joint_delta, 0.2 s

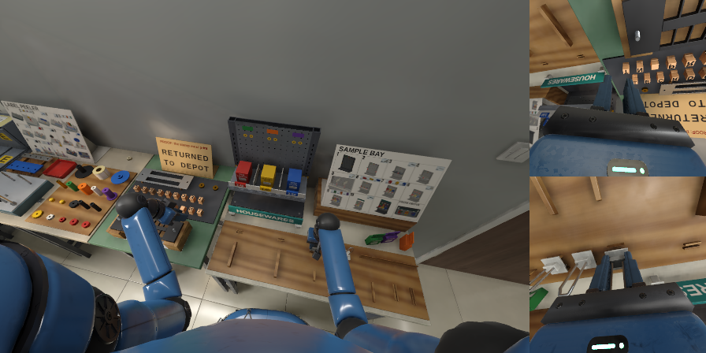R joints -5 0 92 0 -91 12, 435 -187 53, 1 0 -100, 13 99 0, 25. L joints 34 2 115 24 -105 -57, 451 359 216, 35 -23 -91, 53 85 -1, 24. Torso joints 793. Base. Camera 106 6 925, 62 5 -78, 8 -100 0

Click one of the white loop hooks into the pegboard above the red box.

R465496562472475542475 L500500500500500500500 B500500500
